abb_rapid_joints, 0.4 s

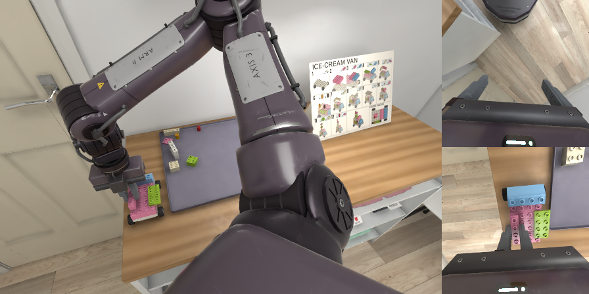R joints -45 138 37 115 -59 21 19, 446 -240 75, 0 0 -100, -72 -70 0, 14. L joints 121 21 -115 93 -76 28 159, 503 90 140, 0 0 -100, 0 100 0, 110. Torso joints 629. Base. Head -63 43. Camera 92 -74 545, 33 -65 -68, -89 -45 0
T_ROB_R: MoveAbsJ [-44.8,138.4,36.9,114.6,-59.0,21.5,19.2], vmax, fine, tool0;
T_ROB_R: g_MoveTo 14.3;
T_ROB_L: MoveAbsJ [120.8,21.2,-114.9,92.7,-75.9,27.8,158.7], vmax, fine, tool0;
T_ROB_L: g_MoveTo 110.0;
Set_torso [628.8];
Set_base [0.0,0.0,0.0];
Set_head [-62.9,43.1];

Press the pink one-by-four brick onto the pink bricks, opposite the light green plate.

T_ROB_R: MoveAbsJ [-43.8,138.1,37.0,115.2,-59.5,21.9,19.3], vmax, fine, tool0;
T_ROB_R: g_MoveTo 0.0;
T_ROB_L: MoveAbsJ [120.9,21.3,-114.8,93.0,-75.9,27.7,158.8], vmax, fine, tool0;
Set_base [-0.1,0.0,0.0];
